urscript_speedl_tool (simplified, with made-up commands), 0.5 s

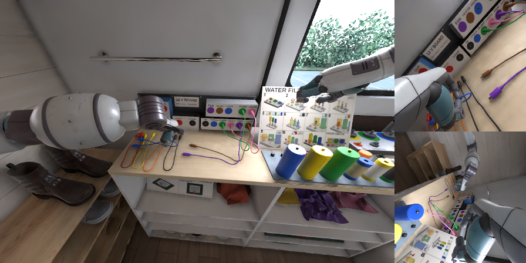R 376 170 416, 6 77 64, -100 1 8, 13, tips 24 35 133, 26 82 135, 8 54 93. L -138 408 478, -20 98 5, -20 1 -98, 0, tips 24 -50 133, 28 -67 134, 9 -56 79. Base. Head 0 35. Camera 454, 0 58 81, 100 0 0

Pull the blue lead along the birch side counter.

right: speedl(in_tool([0.000, 0.000, 0.000, 0.00, 0.00, 0.00]), a=5)
right: rq_move(226)
right: set_thumb([0.000, 0.000, 0.000])
right: set_index([0.000, 0.000, 0.000])
right: set_middle([0.000, 0.000, 0.000])
left: speedl(in_tool([-0.115, -0.005, -0.153, 0.00, 0.00, 0.00]), a=5)
left: rq_move(254)
left: set_thumb([0.000, 0.000, 0.000])
left: set_index([0.000, 0.000, 0.000])
left: set_middle([0.000, 0.000, 0.000])
set_base([0.000, 0.000, 0.000])
set_head([0.00, 0.00])
